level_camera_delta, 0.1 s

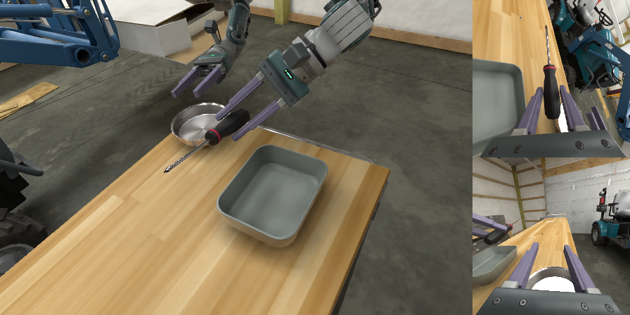R -152 313 547, -44 2 -90, -88 16 44, 52. L -50 296 390, -82 56 -14, -54 -67 51, 34. Camera 1395, -9 69 72, 99 14 0

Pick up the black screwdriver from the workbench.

R500500500500500500500 L448493530518498523466
